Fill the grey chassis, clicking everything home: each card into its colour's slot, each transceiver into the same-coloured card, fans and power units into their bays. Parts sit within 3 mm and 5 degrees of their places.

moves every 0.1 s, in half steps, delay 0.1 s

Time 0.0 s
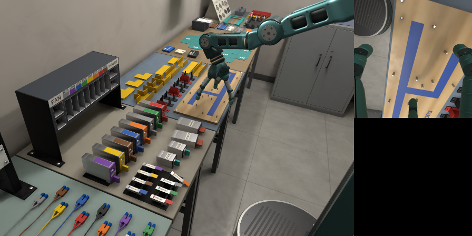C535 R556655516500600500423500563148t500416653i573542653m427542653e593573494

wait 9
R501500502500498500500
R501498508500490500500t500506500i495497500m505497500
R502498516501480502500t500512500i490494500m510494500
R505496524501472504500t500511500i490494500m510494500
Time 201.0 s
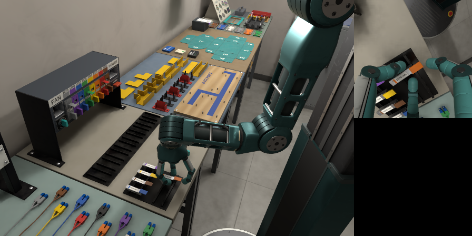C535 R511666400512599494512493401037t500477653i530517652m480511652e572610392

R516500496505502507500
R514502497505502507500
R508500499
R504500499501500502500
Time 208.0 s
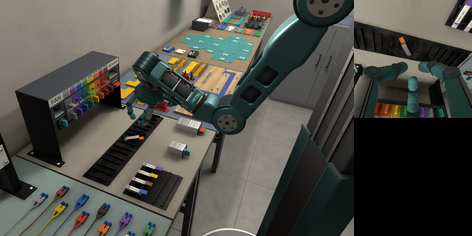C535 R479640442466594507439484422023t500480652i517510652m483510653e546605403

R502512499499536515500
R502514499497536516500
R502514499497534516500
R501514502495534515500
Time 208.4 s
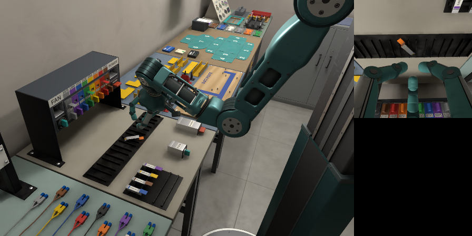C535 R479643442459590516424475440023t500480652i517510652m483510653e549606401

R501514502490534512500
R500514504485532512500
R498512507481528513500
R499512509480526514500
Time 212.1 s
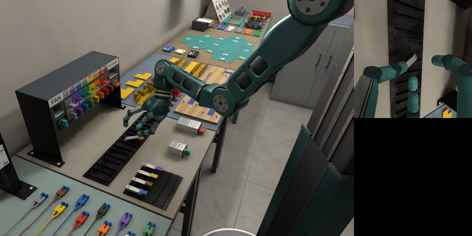C535 R476657449441581495443463574041t500480652i540523652m483510653e547601419

R482520496493500488500
R476524498492500484500
R478526498492500484500
R482524498
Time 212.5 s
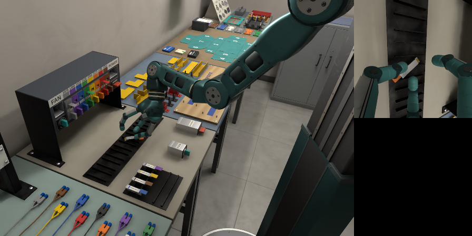C535 R472661449449585491440472575041t500480652i540523652m483510653e541598422

R493520498499500496500
R497516499
R497514499
hold
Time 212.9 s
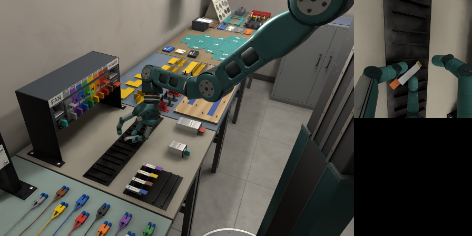C535 R471666448451587490440474576041t500480652i540523652m483510653e536594425

hold
hold
hold
R500500500507502502500
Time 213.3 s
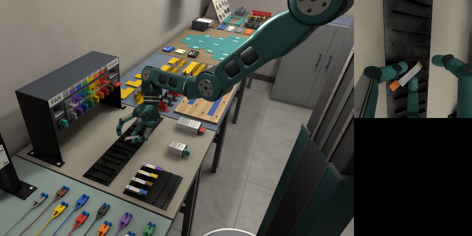C535 R470666448451587490440475576041t500480652i540523652m483510653e536593426

R499502498512502504500
R501502497510502503500
hold
R500498500502500499500
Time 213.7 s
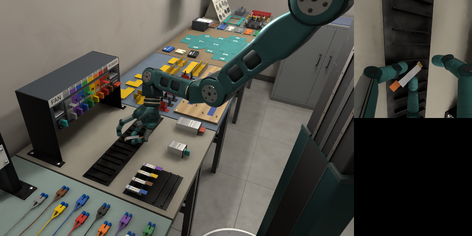C535 R470667448450586496441469575041t500480652i540523652m483510653e538596423

R500500500
hold
Rt500503500m502499500
Rm504497498
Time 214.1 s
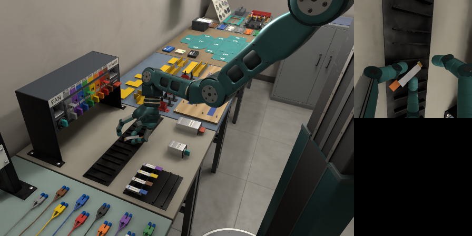C535 R470667448450586496441469574041t500480652i540523652m483510653e538596422

Rt500503500m505497498
Rt500503500m504497498
Rt500503500m504498498
Rt500503500m504498498
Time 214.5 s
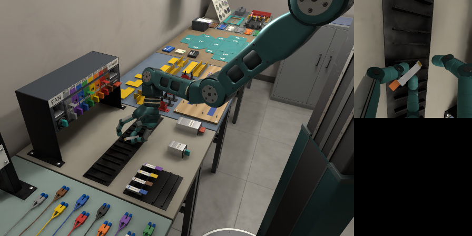C535 R470667448450586496441469574036t500483653i540523652m487508651e538596422

Rt500503500
hold
Rt500504499
Rt500505499
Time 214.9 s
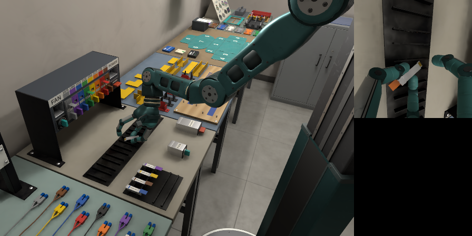C535 R470666448450586496441469574035t500484654i540523652m487507651e538596422

Rm504498498
hold
hold
R502490499502500506500
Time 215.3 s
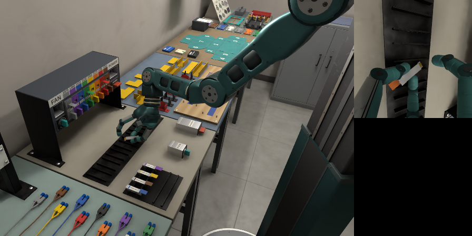C535 R470666448450586496441469574034t500485654i540523652m487508651e538596422

R504478499506500511500
R506472498507500512500
R507472495507500512500
R510472492510494511500
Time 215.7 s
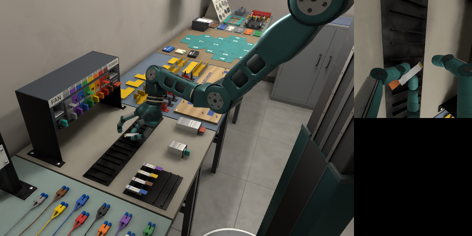C535 R471662448444583499443462573034t500485654i540523652m487508651e543599419

R510476488515488507500
R512480481522482501500
R514486475525476497500
R516488473526474497500
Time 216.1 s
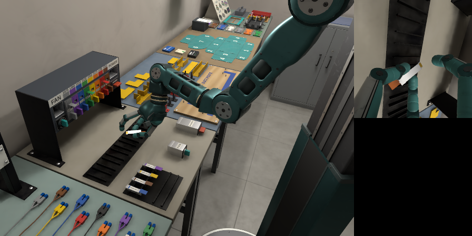C535 R473657445441581504438452562034t500485654i540523652m487508651e548603414

R516488473528474494500
R517488472528474494500
R518488474528474494500
R516488475526474495500
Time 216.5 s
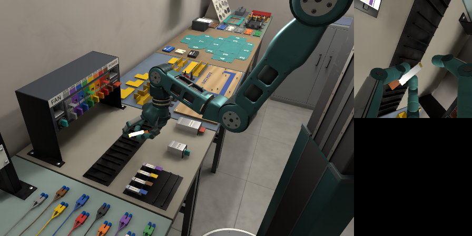C535 R477655439443582509426444538034t500485654i540523652m487508651e552606407

R516488473526474495500
R516488473526474497500
R516488475528474496500
R516490475526472495500
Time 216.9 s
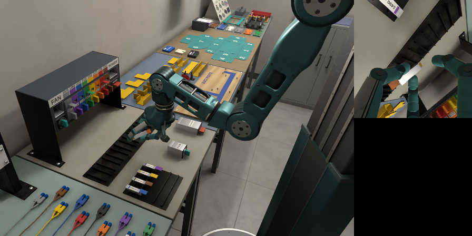C535 R480652434444581514419442512034t500485654i540523652m487508651e556608401

R518492474524472491500
R518496474522470490500
R518500474517470489500
R517504477515468488500
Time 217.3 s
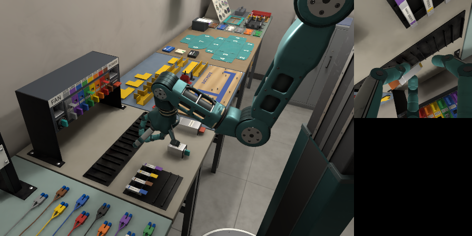C535 R484651429446582516416448484034t500485654i540523652m487508651e561609397

R517506477514468486500
R519506476513468484500
R519506476513468484500
R519506476513468484500
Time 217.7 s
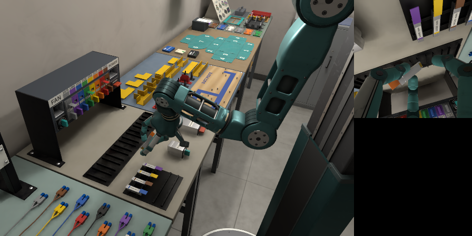C535 R488652423451586513418459460034t500485654i540523652m487508651e564610395

R517506477513468484500
R517506477513468484500
R519506476512468485500
R519506476512468487500
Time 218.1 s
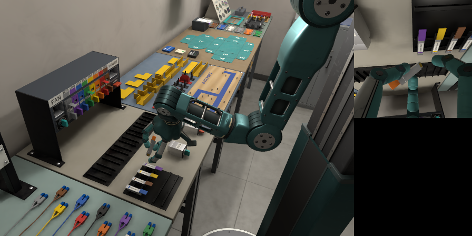C535 R492653418459590511426473438034t500485654i540523652m487508651e567610393

R517504477514468486500
R519506476513468484500
R519506476513468484500
R519506476514468486500
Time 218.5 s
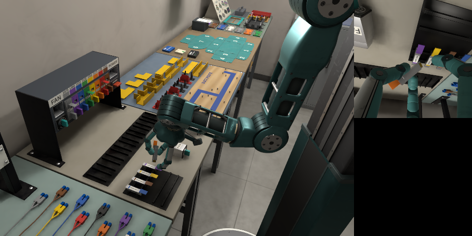C535 R496655413466594510441487421034t500485654i540523652m487508651e570610392

R516506475512468487500
R519506476512468485500
R519506476513468484500
R519506476513468484500
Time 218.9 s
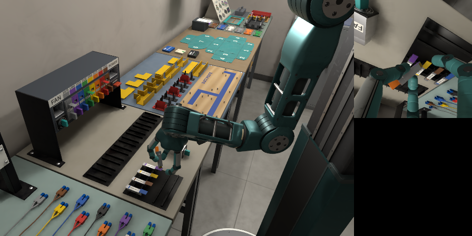C535 R500656408474596512460501408034t500485654i540523652m487508651e573610392

R517508477513468484500
R515510477512468487500
R514514480512468487500
R512518487512468485500
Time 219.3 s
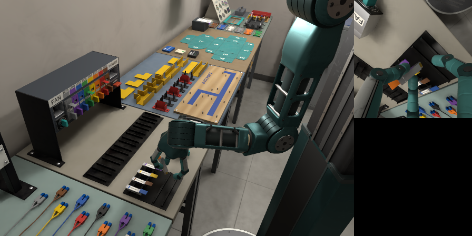C535 R504658403481597516484513402034t500485654i540523652m487508651e576610392

R509522490512470485500
R506522493510476488500
R505518496508482493500
R501508497503490497500
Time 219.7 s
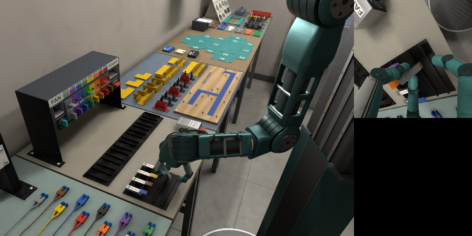C535 R506662402487597521505522403034t500485654i540523652m487508651e577610393

hold
R500500500500500500500
R500500500
R500500500
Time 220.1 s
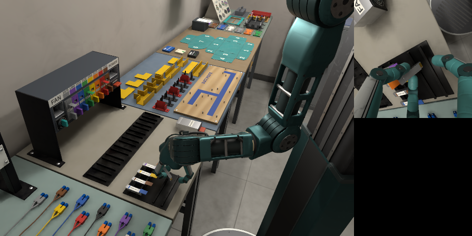C535 R506663402487597522508523403034t500485654i540523652m487508651e577610393

R502504499
R506508498
R509510497
R509510497
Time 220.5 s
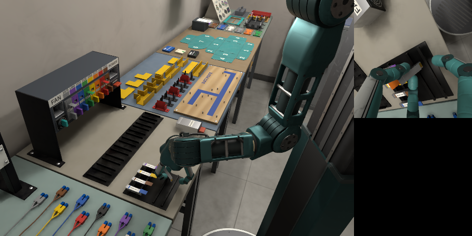C535 R507664401487597522508523403034t500485654i540523652m487508651e578610393

R508508497
R508504497
R509496497499500496500
R511492496497500492500
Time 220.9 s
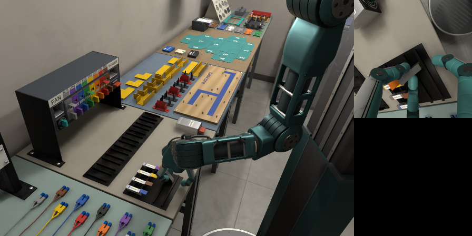C535 R508665401487597522508523403035t500485654i540523652m487508651e579610394

R513492495496500489500
R515492494496500489500
R515492494496500489500
R515494494496500489500
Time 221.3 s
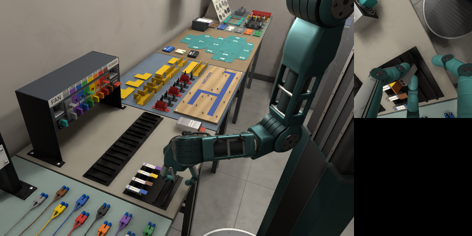C535 R511663399494598519510520402035t500485654i540523652m487508651e579610394

R512496493497500491500
R512498493497500491500
R512502493496500489500
R513504495494500489500
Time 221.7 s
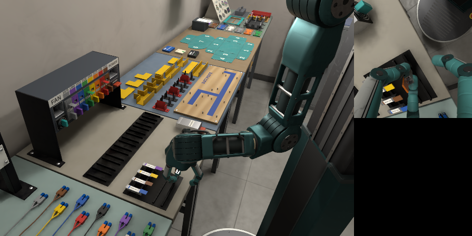C535 R514663398501599516511516402035t500485654i540523652m487508651e578610393

R513508495497500492500
R511510496499500496500
R511512496
R509512497
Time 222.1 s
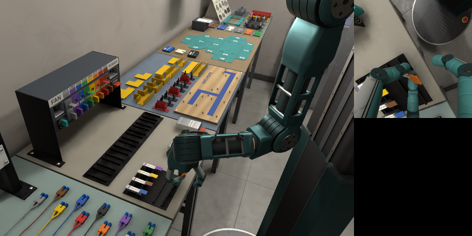C535 R517664397506599514512513402034t500485654i540523652m487508651e578610393

R506512498
R502510499
R491500503
R477490508
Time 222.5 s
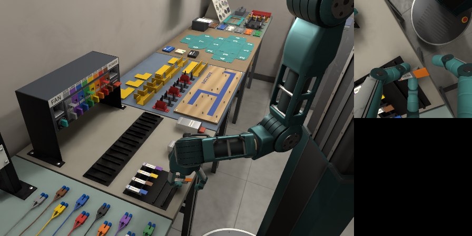C535 R518667396506599514512513402034t500485654i540523652m487508651e579610394

R463492516
R459500517
R473504512
hold
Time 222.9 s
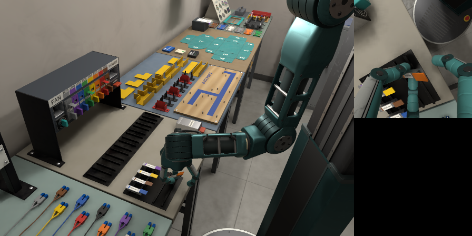C535 R512665399506599514512513402034t500485654i540523652m488507650e574610392

hold
R500496500m502499499
R502490499
R496492501
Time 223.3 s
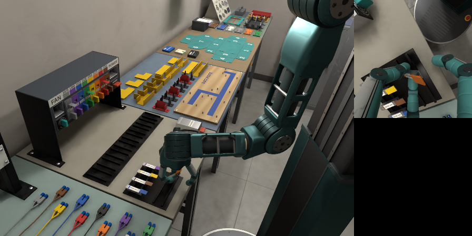C535 R511665399506599514512513402034t500485654i540523652m487508651e573610392

R487496505m504498499
R485502506
R487504505
R492504503
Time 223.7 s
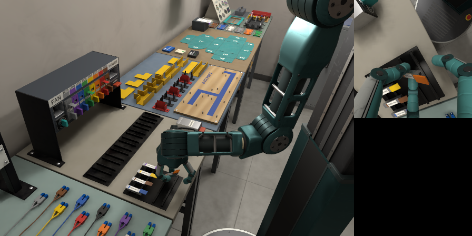C535 R509664400506599514512513402035t500485654i540523652m487508651e572610391

hold
hold
hold
Ri505503500
hold
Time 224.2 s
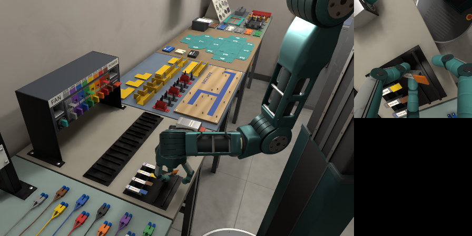C535 R508665401506599514512513402035t500485654i540523652m487508651e571610391

Ri505503500
Ri505503500m503498499
hold
hold
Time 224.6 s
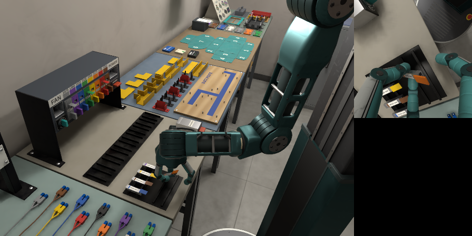C535 R508665401506599514512513402040t500485654i547527653m486508652e571610391

hold
hold
hold
R502504499
R502508499
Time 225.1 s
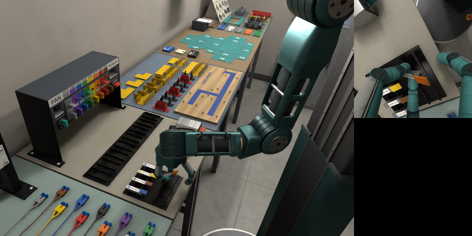C535 R508665401506599514512513402041t500485654i548528652m486508652e571610391

R506510498500496500500
R508510497500494500500
R508510497500492500500
R506508498500494500500
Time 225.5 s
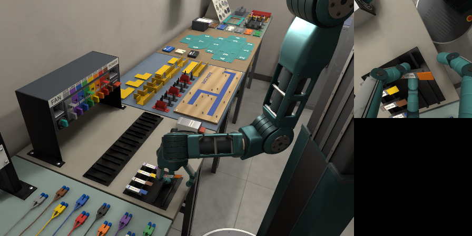C535 R510667400506599514514513402041t500485654i548528652m486508652e572610392

R504506499500496500500
hold
hold
hold
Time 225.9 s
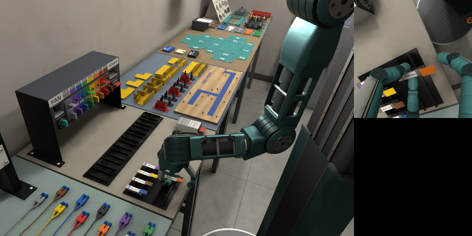C535 R510668400505599514517513402041t500486654i548528652m486508652e574610392

Rt500498500m498501500
hold
Rt500497500m498501500
Rm498501500
Rt500497500m498501500
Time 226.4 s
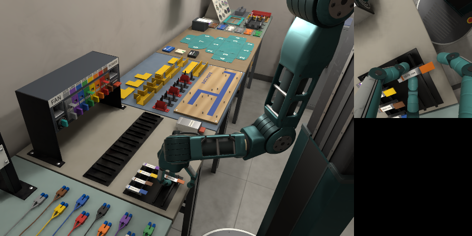C535 R510668400505599514517513402044t500483654i548528652m484509652e574610392

Rt500498499m497502500
Rt500498499
Rt500498499
Rt500498499
hold
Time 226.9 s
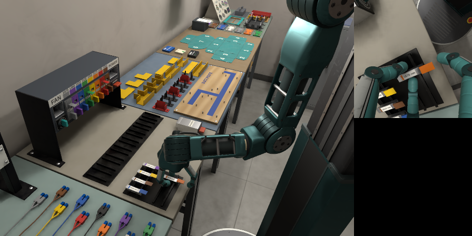C535 R510668400505599514517513402049t500479653i548528652m481511652e574610392

hold
Rm500500501
R500496500t500502500i498499500m501499500
R500484500i493496500m503499500
R500470500i490494500
R501462497494506500500i490494500
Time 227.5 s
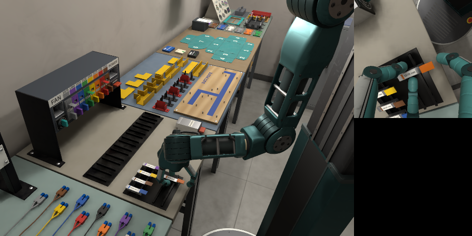C535 R510666400505599514517513402046t500480652i546526652m482511652e574610392

R502458495489510500500i490494500
R502456493485514499500i490494500
R502458493482516498500i489494500
R502464495484514502500i489494500
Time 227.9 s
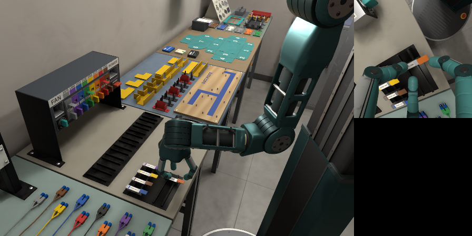C535 R511658399506600507511507401035t500481652i533519653m483510652e573610392

R502472495487508505500i489494500
R503486497491504503500i495497500
Rt500506498i495497497m508496497
R500500500t500500501i498499500m500500501
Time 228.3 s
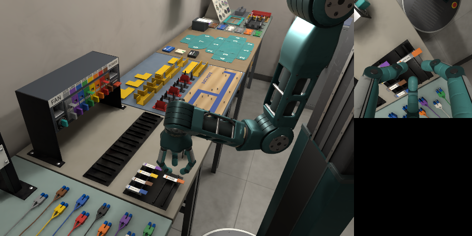C535 R511652397504600497504497400026t500481652i521512653m483510652e573610392

Rt500501499i497498499m502499499
Rt500506497i489494496m508496496
Rt500498501i497499501m498501501
R512514498501500497500t500496502m495503502
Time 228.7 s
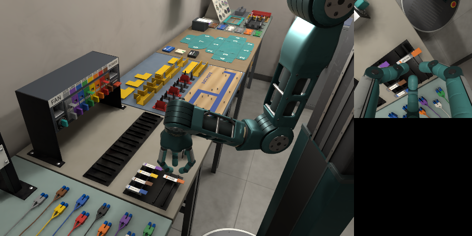C535 R511652397504600496504496400016t500484651i516509651m488507650e572610392

R535536496502502495500
R540550494502504495500
R525550497
R506542500
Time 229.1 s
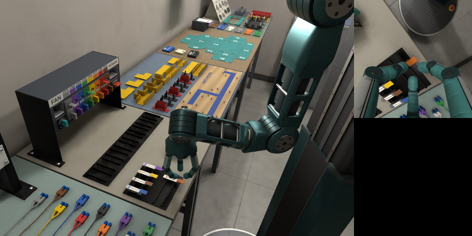C535 R516658397507600498502497400022t500481653i516509653m484510652e577610393

R498536501
R497526499
R500514500
hold
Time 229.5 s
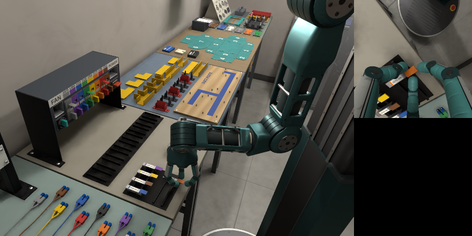C535 R517666397507600498502498400022t500481653i516509653m483510652e578610393

hold
hold
Rt500506500i495497500m504498500
hold
